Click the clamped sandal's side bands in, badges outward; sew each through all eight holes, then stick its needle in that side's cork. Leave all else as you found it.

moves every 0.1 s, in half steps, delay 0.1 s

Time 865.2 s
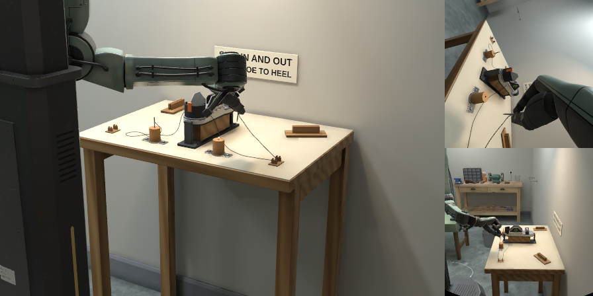C519 R511611653545570556445473579000t519547649i523564651m508553581r487550572e422564586

R452536521505478478500
R458536518504480480500
R474534511502488488500t501506498i501494498
R489528503m500500501r500499501
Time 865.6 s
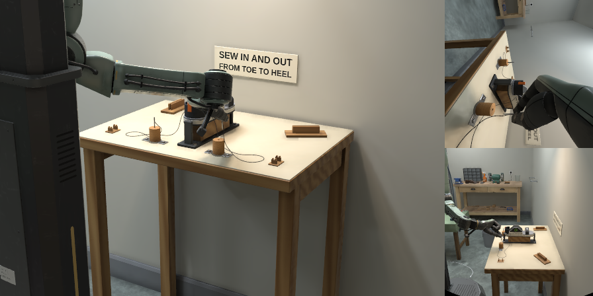C519 R500618658546559566429481567000t519547649i523564651m508553580r487550571e418563585

R500516500500498500500i500494498
R500506500
hold
R500500500
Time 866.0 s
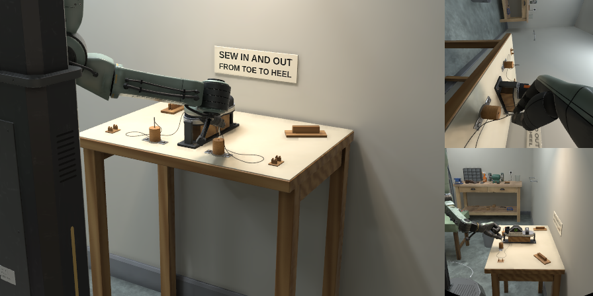C519 R499622659546558567427482566000t519546649i522564651m508553581r487549572e418563585

hold
hold
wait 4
R500502500495500504500
R502502501490500510500
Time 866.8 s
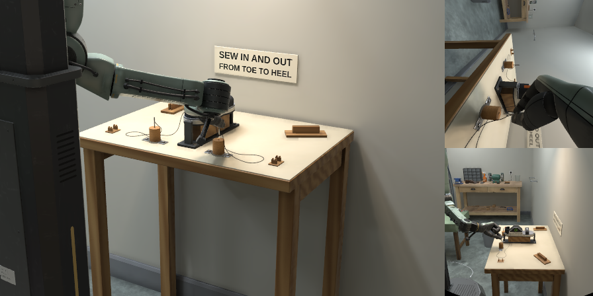C519 R499622659546558567427482566000t519546649i522564651m508553581r487549572e419563585

R504502500487500511500
R504504500487500511500
R504502502
hold
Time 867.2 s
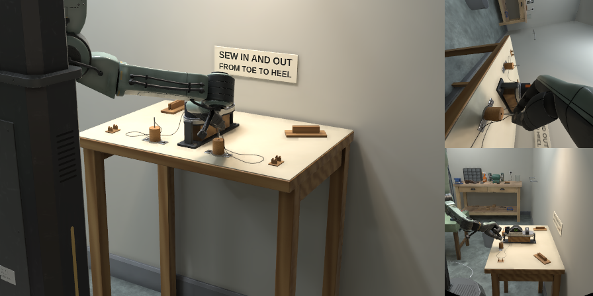C519 R500624658541567561428482567000t519546649i522564651m508553581r487549572e421564585

hold
hold
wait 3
R498504499
R497506501
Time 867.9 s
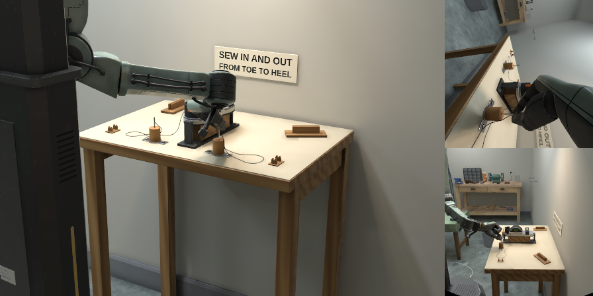C519 R500624659541568561428482567000t519546649i522564651m508553581r487549572e421564585

R499508502
R500508500499500502500
hold
hold
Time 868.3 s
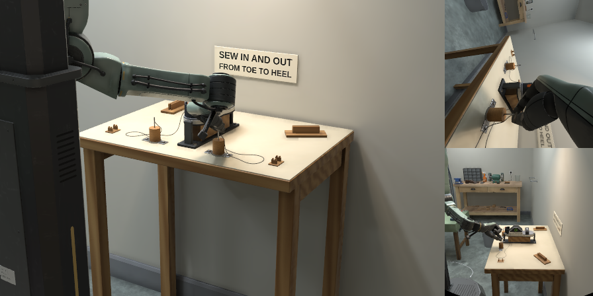C519 R499625659540568561428482567000t519546649i522564651m508553581r487549572e422564585

R500500500
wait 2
R500506500
R500510500t501507498
R502510501t501508498i501493498r500501500
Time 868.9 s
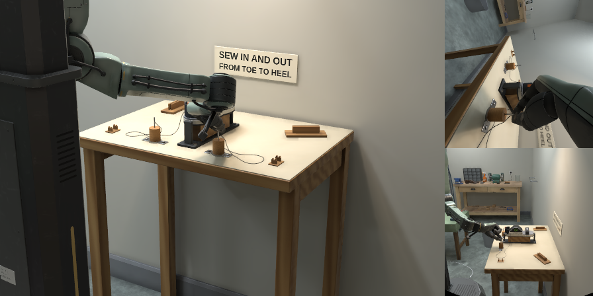C519 R499626659540569561428482567000t519546649i522564651m508553581r487549572e422564585

R502508501m500500499r500501499
R500508500
R498510499
Rt502508497i501491497m500501499r500500499
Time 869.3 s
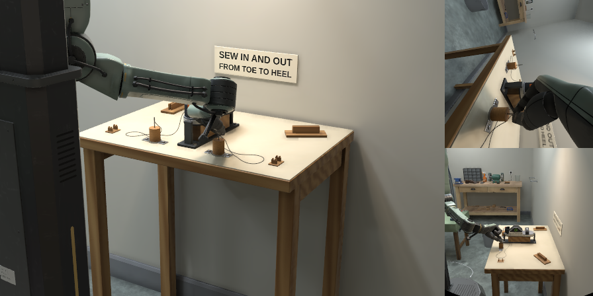C519 R500628659540568561428482567000t518547649i522565651m508553581r487550572e423564585

Rt503509497i502490497m500501498r500500498
Rt503510497i502489496m500501497r499501497
Rt503511497i502488496m500500497
Rt503513496i502486495r500501498
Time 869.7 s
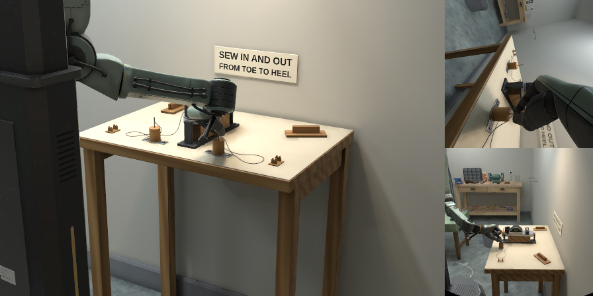C519 R500628659540568561428482567000t517548648i522564651m508554579r487551570e423564585

R500500500
R499498502m500501499
R499496502
R500494500t503509498i501490497
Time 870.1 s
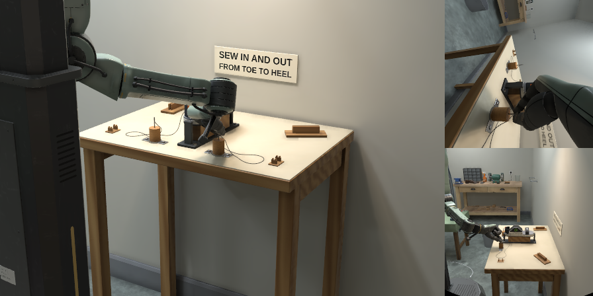C519 R500628659540568561428482567000t517548649i522564651m508553577r486552568e423564585

Rt503506498i501493498
Rm500499502r500499501
Rt503508498r500499502
Ri501493498m500499503
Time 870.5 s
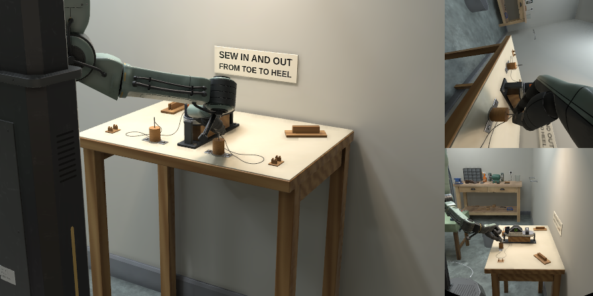C519 R500627659540569561428482567000t517547649i522563651m508554576r487552568e423564585

R500500500r500500502
R500498500
R500496500
R500496500
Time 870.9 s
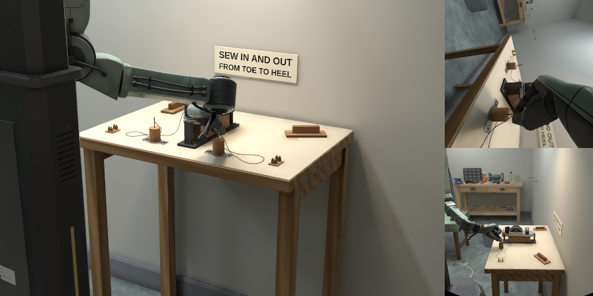C519 R500627659540569561428482567000t517546649i522563651m508553579r487551570e422564585

hold
hold
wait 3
R500496500
R500490500
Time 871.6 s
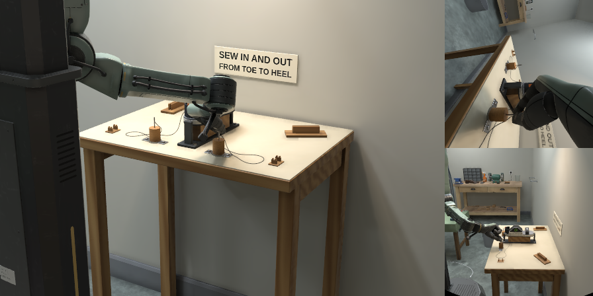C519 R500627659540569561428482567000t517546649i522563651m508553579r487551571e422564585

R500488500
R500490500
R500494500
hold
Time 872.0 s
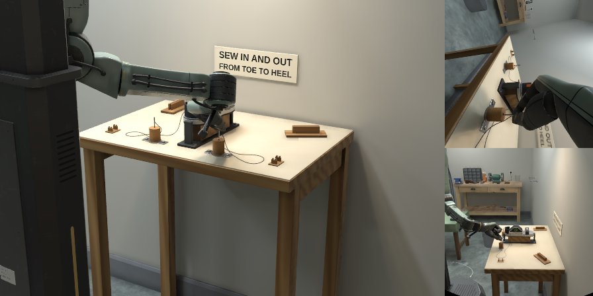C519 R500624659540569561428482567000t517546649i522563651m508553579r487551571e422564585

hold
R499500502
R496500503
R497504501
R500508500
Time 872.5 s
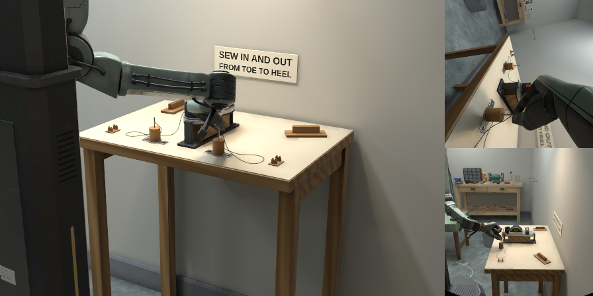C519 R499624659540569561428482567000t517546649i522563651m508553579r487551571e421564585

R502512501
R500514500
R500514500
R500510500
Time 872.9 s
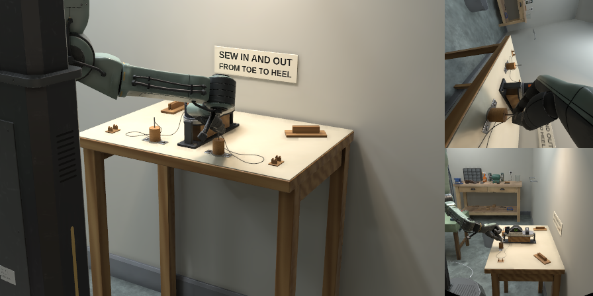C519 R499627659540568561428482567000t517546649i522563651m508553579r487551571e422564585

R498510499
R498510499
Rt503510497i501492497
Rt504511497i502490497m500500499r500500499
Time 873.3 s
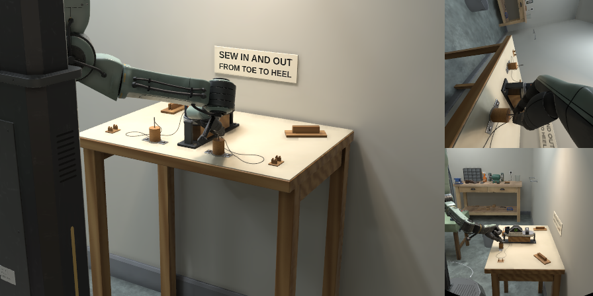C519 R499628659540568561428482567000t516547649i522563651m508553579r487551571e423564585

Rt504512497i502488496m500500498r500500498
Rt504512497i502487496r500501498
Rt504513496i502485495m500501498r500501498
Rt505513496
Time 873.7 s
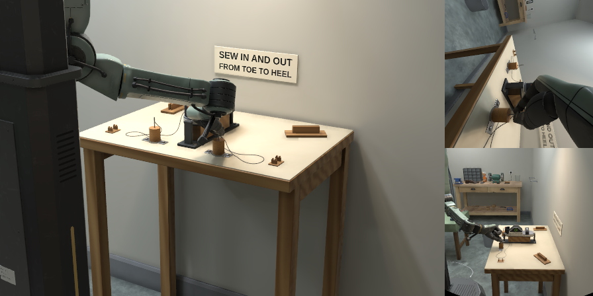C519 R499629659540568561428482567000t516549649i522564651m508553578r487551569e423564585

R500504500
R500506500t505514496i503485495m500500499
R501508498
hold
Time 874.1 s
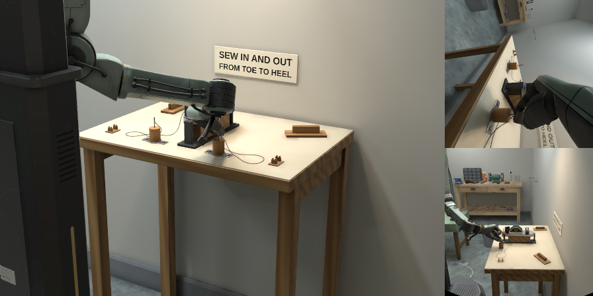C519 R499629659540568561428482567000t515549649i522564651m508554576r487552568e423564585

hold
Rt506508498i500496498m500500502r500499501
R503502504t506508498m500499503r500499502
Rm500499504r500499503
